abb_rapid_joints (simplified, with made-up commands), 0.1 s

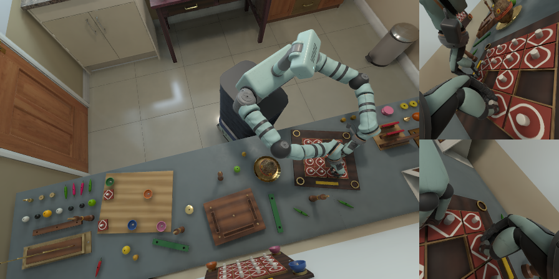R joints 109 34 -90 76 78 -77 106, 693 -22 36, 6 0 -100, 99 -10 6, 5, tips 12 28 104, 20 44 105, 5 47 105. L joints 88 51 -62 79 117 -68 -13, 641 95 34, 2 1 -100, -31 95 1, 5, tips 12 -29 104, 21 -46 105, 5 -48 105. Torso joints 110. Base. Camera 501 -650 1182, -32 15 -94, 59 81 -7
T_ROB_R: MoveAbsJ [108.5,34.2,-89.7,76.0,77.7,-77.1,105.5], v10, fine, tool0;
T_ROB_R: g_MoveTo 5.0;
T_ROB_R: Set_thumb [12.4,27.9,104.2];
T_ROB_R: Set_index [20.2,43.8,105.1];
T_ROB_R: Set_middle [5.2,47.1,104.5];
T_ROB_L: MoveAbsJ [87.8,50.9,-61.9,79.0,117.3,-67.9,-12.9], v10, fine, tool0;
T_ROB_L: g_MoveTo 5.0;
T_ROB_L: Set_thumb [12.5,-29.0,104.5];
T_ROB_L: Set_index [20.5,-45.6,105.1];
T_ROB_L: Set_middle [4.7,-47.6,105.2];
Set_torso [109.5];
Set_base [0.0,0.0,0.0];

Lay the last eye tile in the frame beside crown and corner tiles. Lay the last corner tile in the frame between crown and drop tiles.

T_ROB_R: MoveAbsJ [109.2,34.2,-91.1,75.9,78.1,-76.0,105.6], v60, fine, tool0;
T_ROB_R: g_MoveTo 0.0;
T_ROB_R: Set_thumb [12.5,36.3,101.6];
T_ROB_R: Set_index [19.4,41.3,104.2];
T_ROB_R: Set_middle [5.2,42.1,103.5];
T_ROB_L: g_MoveTo 0.0;
T_ROB_L: Set_thumb [12.9,-36.8,102.3];
T_ROB_L: Set_index [18.9,-41.4,103.3];
T_ROB_L: Set_middle [4.7,-43.5,103.4];
